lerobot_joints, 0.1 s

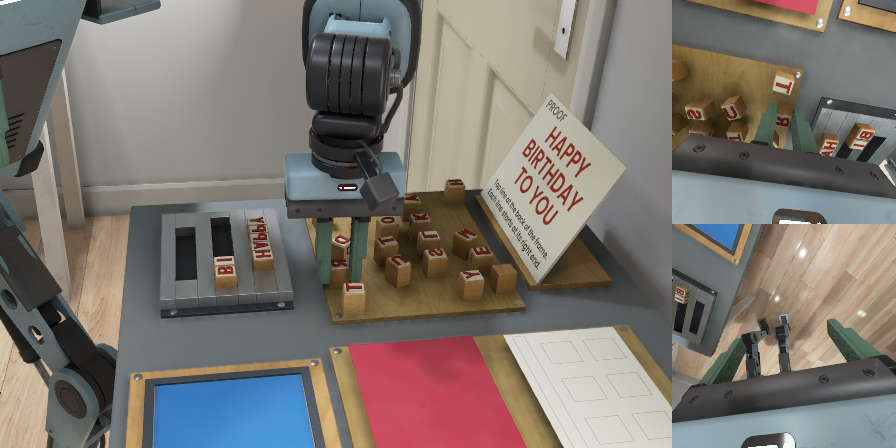R joints 144 49 -86 125 -66 98 -101, 387 -192 194, 0 0 -100, 0 -100 0, 110. L joints 122 26 -94 88 91 -86 15, 560 115 25, -1 0 -100, -73 -68 0, 20. Torso joints 330. Base. Camera 963 -469 493, -50 71 -51, 81 59 4
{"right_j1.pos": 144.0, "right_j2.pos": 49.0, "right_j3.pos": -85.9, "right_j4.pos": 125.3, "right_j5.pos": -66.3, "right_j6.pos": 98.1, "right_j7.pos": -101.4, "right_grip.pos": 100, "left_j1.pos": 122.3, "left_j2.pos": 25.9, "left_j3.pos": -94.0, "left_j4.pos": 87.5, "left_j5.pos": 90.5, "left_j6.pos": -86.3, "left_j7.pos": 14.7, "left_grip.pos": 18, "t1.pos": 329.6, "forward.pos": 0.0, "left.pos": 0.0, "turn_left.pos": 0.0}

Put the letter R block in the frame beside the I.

{"right_j1.pos": 144.0, "right_j2.pos": 49.0, "right_j3.pos": -85.9, "right_j4.pos": 125.4, "right_j5.pos": -66.3, "right_j6.pos": 98.1, "right_j7.pos": -101.4, "right_grip.pos": 100, "left_j1.pos": 122.9, "left_j2.pos": 25.9, "left_j3.pos": -93.5, "left_j4.pos": 87.6, "left_j5.pos": 91.0, "left_j6.pos": -87.0, "left_j7.pos": 14.8, "left_grip.pos": 0, "t1.pos": 329.6, "forward.pos": -0.1, "left.pos": -0.1, "turn_left.pos": 0.0}
